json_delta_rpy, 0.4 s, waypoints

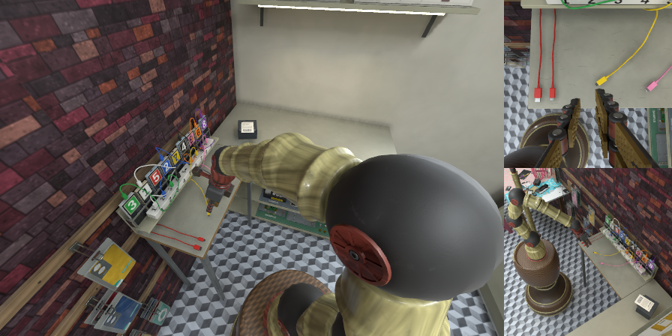R 468 39 138, 27 19 -94, 64 -77 2, 22. Base. Camera 40 146 763, 58 -39 -71, -56 -83 0

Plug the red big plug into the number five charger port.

{"arm": {"position": {"x": -70.9, "y": 93.2, "z": -48.2}, "rotation": {"roll": -11.6, "pitch": 14.9, "yaw": -0.5}}}
